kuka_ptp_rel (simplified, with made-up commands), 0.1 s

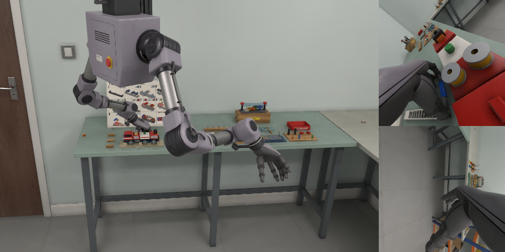R joints -26 41 110 0 -66 6, 321 -551 192, -23 -61 -76, 95 2 -30, 96, tips 15 -12 123, 26 105 124, 5 106 125, -16 106 122, -40 102 103. L joints -18 25 85 50 -33 -50, 334 405 0, 7 11 -99, -88 48 -1, 23, tips 15 -20 108, 23 -72 109, 5 -44 74, -11 -40 66, -27 -38 59. Torso joints 646. Base. Camera -716 -1314 934, 58 72 -39, 78 -62 2

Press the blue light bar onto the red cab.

L: PTP_REL {A1 -0.07, A2 0.08, A3 0.18, A4 -0.09, A5 -0.06, A6 0.20}
L: GRIP(20.1)
L: SET_thumb({thumb_x -0.1, thumb_y 2.4, thumb_z 0.1})
L: SET_index({index_x -0.1, index_y -2.3, index_z 0.2})
